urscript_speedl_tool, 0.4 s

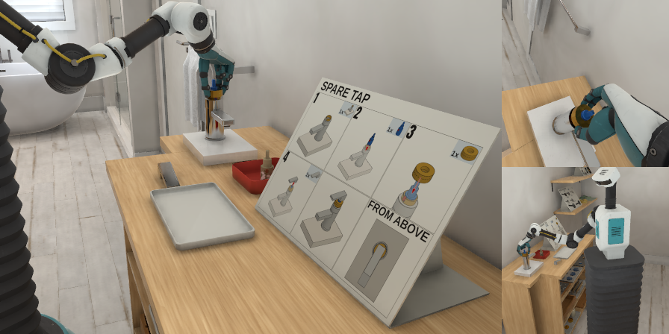R -101 270 1346, 0 100 0, 55 0 83, 41, tips 14 19 124, 24 75 126, 6 75 125, -10 40 59, -21 40 54. Base. Camera 1286, 0 34 94, 100 0 0

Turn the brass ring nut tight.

speedl(in_tool([0.000, 0.000, 0.000, 0.00, 0.02, 2.18]), a=5)
rq_move(186)
set_thumb([0.000, -0.007, 0.000])
set_index([0.001, 0.005, 0.001])
set_middle([0.000, 0.003, 0.000])
set_ring([0.000, 0.003, -0.006])
set_little([-0.001, 0.002, -0.003])
set_base([0.000, 0.000, 0.000])
